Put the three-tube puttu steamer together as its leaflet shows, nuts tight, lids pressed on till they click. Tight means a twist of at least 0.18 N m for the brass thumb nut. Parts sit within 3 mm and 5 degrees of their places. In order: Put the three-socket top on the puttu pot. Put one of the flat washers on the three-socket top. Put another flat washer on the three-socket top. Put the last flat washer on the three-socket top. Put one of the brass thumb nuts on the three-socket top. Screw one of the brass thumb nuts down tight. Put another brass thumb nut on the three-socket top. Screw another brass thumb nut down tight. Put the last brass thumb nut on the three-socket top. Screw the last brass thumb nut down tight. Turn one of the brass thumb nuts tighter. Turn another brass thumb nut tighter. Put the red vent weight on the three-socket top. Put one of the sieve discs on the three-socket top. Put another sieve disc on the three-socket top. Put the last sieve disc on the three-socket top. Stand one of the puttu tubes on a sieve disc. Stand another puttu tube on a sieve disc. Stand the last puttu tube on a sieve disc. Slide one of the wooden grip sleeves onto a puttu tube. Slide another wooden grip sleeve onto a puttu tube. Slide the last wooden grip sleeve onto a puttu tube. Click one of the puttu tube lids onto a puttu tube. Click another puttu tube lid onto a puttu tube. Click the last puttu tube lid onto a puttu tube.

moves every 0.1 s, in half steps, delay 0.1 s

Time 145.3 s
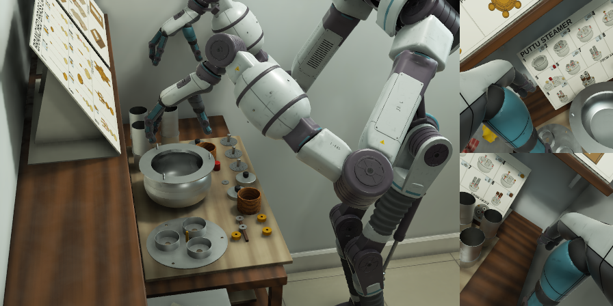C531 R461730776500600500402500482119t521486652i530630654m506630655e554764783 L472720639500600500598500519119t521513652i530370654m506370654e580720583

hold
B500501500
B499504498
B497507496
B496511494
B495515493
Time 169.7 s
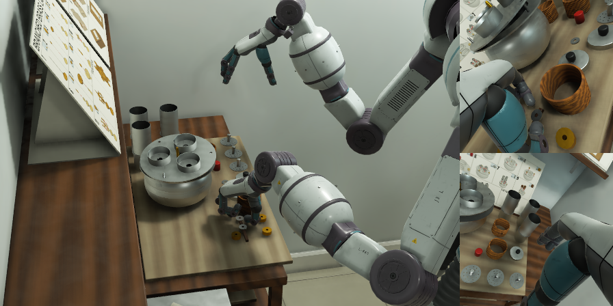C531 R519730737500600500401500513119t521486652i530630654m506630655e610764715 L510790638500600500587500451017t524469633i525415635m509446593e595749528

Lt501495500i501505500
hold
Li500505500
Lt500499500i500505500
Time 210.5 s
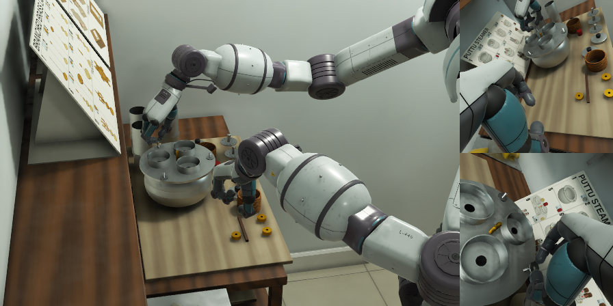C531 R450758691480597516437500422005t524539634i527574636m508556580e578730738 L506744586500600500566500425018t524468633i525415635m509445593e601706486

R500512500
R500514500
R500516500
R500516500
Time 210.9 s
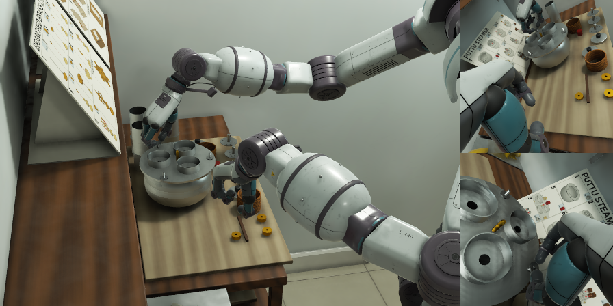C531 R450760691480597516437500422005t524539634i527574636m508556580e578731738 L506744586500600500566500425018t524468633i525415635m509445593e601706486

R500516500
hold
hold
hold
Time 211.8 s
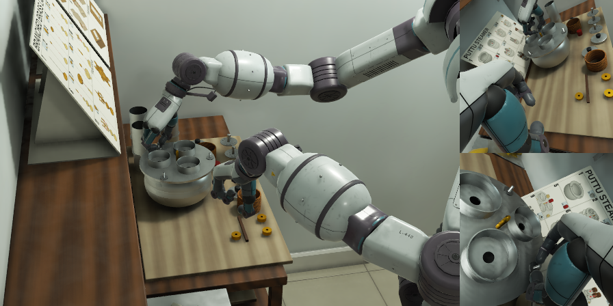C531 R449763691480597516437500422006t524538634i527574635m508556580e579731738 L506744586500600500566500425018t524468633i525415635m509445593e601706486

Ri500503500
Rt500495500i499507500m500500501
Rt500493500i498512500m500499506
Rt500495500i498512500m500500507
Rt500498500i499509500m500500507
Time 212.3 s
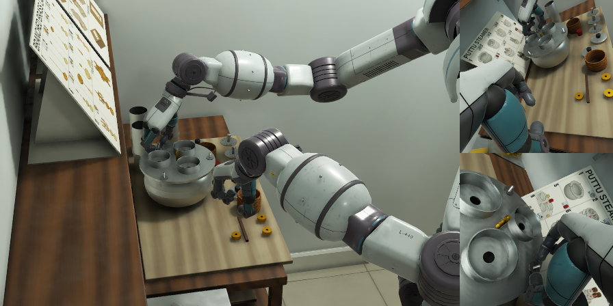C531 R450763691480597516437500422017t524532634i526584635m508555584e579731738 L506744586500600500566500425018t524468633i525415635m509445593e601706486

Rm500499506
Rm500499505
Ri500499500
Ri500498500
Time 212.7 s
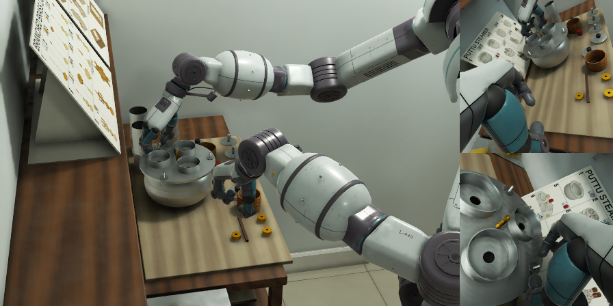C531 R450763691480597516437500422020t524531634i525590635m508554592e579731738 L506744586500600500566500425018t524468633i525415635m509445593e601706486

Rt500501500i500497500
Ri500497501
Ri500497501
hold
Ri500498500
hold
R500490500
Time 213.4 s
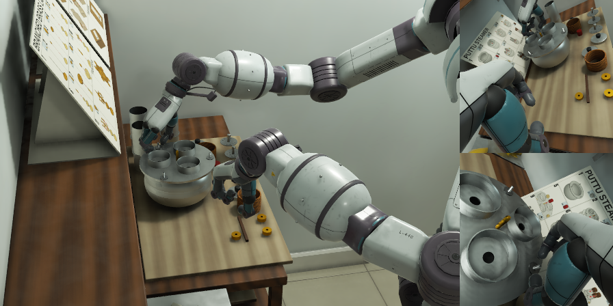C531 R449763691480597516437500422017t524532634i525585636m508554592e579731738 L506744586500600500566500425018t524468633i525415635m509445593e601706486

R500472500
R500452500
R500442500
R500452500i500501500
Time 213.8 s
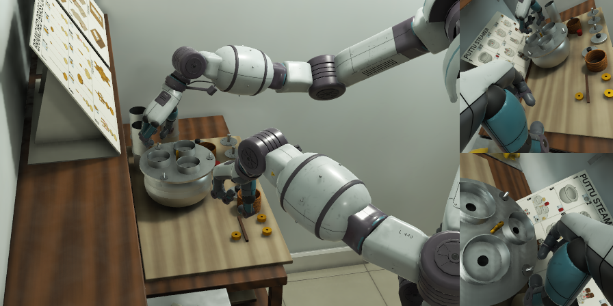C531 R450755691479596516437500422017t524532634i525584636m508554592e577729739 L506743586500600500566500425018t524468633i525415635m509445593e601706486

R500474500
R500496500
hold
hold
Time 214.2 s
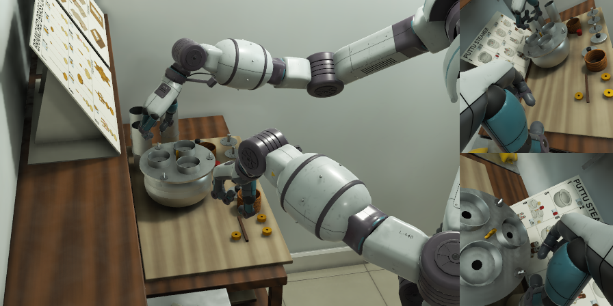C531 R450752691480597516437500422017t524532634i525585636m508554592e576728739 L506744586500600500566500425018t524468633i525415635m509445593e601706486

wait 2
Rt500499501i500501502m500500501
Rt501492510i500510512m499502515
Rt500476519i501527519m498512539
Rt501463517i506537514m499547555
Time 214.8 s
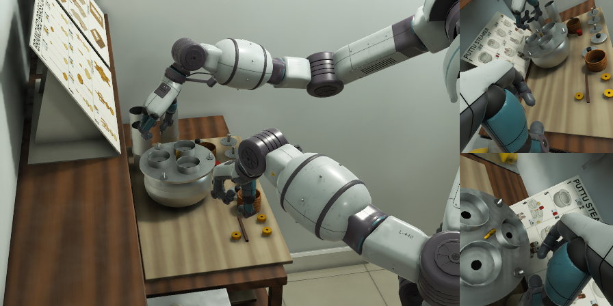C531 R450752691480597516437500422027t525527641i525593645m508554603e576728739 L506744586500600500566500425018t524468633i525415635m509445593e601706486

Rt498466507i507527505m501571542
Rt497480499i507511500m502551520
Rt497491498i504506499m502529502
Rm501512500
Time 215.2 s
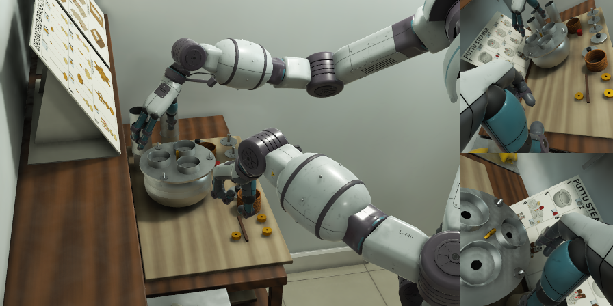C531 R450752691480597516437500422114t522489652i533626655m508620655e576728739 L506744586500600500566500425018t524468633i525415635m509445593e601706486

hold
hold
hold
R500482500t500503501i500496501m500497500
R500462500t500507501i500493500m500493499
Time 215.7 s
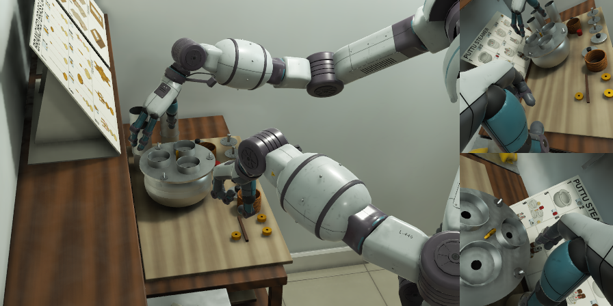C531 R450752691480597516437500422119t521486652i534628654m509630655e576727739 L506744586500600500566500425018t524468633i525415635m509445593e601706486

R501442498t500509501i500491500m500491499
R507440494498500499500t500510501i500493499m500490500
R528452478497498497500t500510500i500493499m500490500
R549470461496496494500t500510500i500491500m500489500
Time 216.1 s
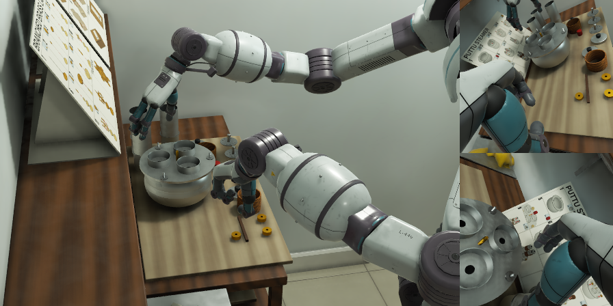C531 R450741690480597516437500422099t521498654i534616655m509618654e575724740 L506744586500600500566500425018t524468633i525415635m509445593e601706486

R566496447496496494500t500510500i500490500m500489500
R570514442496496494500t500510500i500490500m500489500
R573528441496496494500t500511500i500490500m500489500
R571528440496496494500t500510500i500489500m500490500
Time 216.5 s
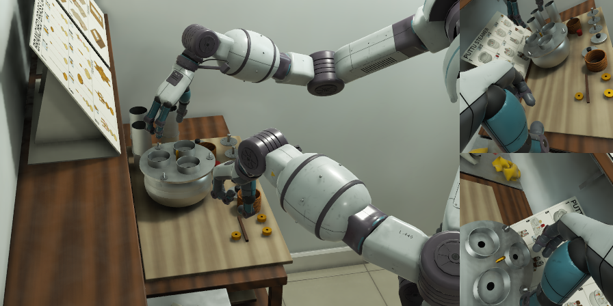C531 R464740679483598513440500420073t521511654i534604655m509604654e580730740 L506744586500600500566500425018t524468633i525415635m509445593e601706486

R573528441496496494500t500509500i500489500m500490500
R574528439494494493500t500509500i500489500m500489500
R573528441494494493500t500509500i500489500m500489500
R571528440494496493500t500510500i500495500m500495500
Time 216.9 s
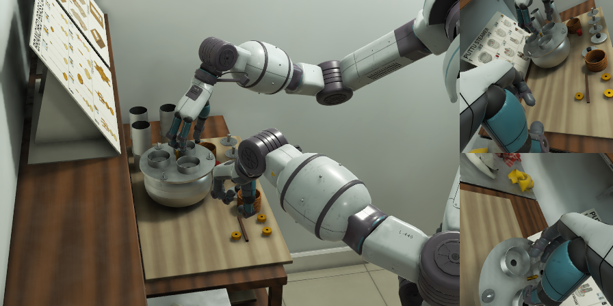C531 R478746667486599509442499418047t521523654i534589655m509590654e586738739 L506744586500600500566500425018t524468633i525415635m509445593e601706486

R571528440497496492500t500503500i500496500m500496500
R574528439497496492500t500504500
R573526441496496494500t500501500m500499500
R572528443496496494500t500506498i500497499m500498499
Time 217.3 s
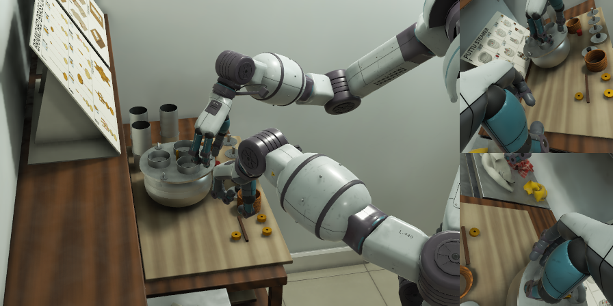C531 R493752654490599507444500417035t521529654i534584655m509585654e592744737 L506744586500600500566500425018t524468633i525415635m509445593e601706486

R572528443496494494500t500501500i500500499m501500500
R573528441496494494500t500501500i500501500
R573526441496496494500e530534474
R572526438497496492500
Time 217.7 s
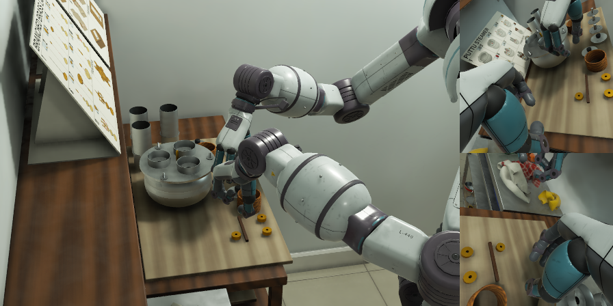C531 R508757643493600504447500415032t521532653i534584654m509584654e598750733 L506744586500600500566500425018t524468633i525415635m509445593e601706486

R572528438497496492500
R570528442496496494500
R565538449496496494500
R555550457496496494500
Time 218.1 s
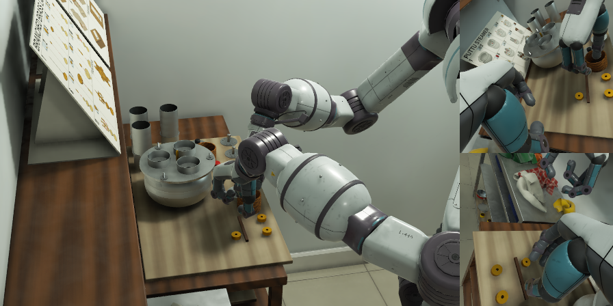C531 R522763630497600502449500414032t521532653i534584655m510585654e604757728 L506744586500600500566500425018t524468633i525415635m509445593e601706486

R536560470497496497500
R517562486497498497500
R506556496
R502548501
